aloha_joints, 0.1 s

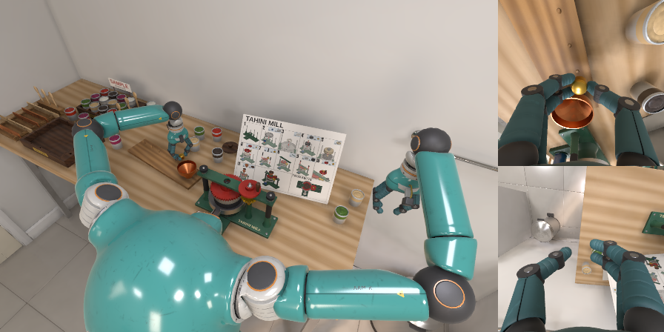R joints 103 98 -65 93 109 -111 -76, 400 -450 312, 0 0 -100, -15 99 0, 27, tips 0 -23 146, 12 21 146, -12 22 147. L joints 78 78 -65 95 -87 85 8, 490 359 82, 1 0 -100, 89 -45 1, 16, tips 0 16 145, 12 -17 147, -12 -17 146. Torso joints 470. Base. Camera -187 -289 926, 64 30 -71, 45 -89 3
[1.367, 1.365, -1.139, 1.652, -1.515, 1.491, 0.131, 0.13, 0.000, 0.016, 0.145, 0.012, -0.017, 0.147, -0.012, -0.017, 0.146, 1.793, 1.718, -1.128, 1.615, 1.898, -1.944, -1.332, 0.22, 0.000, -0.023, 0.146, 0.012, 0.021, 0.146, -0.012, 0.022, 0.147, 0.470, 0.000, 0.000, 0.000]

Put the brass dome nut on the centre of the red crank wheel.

[1.425, 1.373, -1.112, 1.670, -1.481, 1.563, 0.185, 0.01, 0.000, 0.008, 0.142, 0.012, -0.010, 0.145, -0.012, -0.010, 0.144, 1.793, 1.718, -1.128, 1.615, 1.898, -1.943, -1.333, 0.22, 0.000, -0.023, 0.146, 0.012, 0.021, 0.146, -0.012, 0.022, 0.147, 0.470, 0.000, 0.000, 0.000]
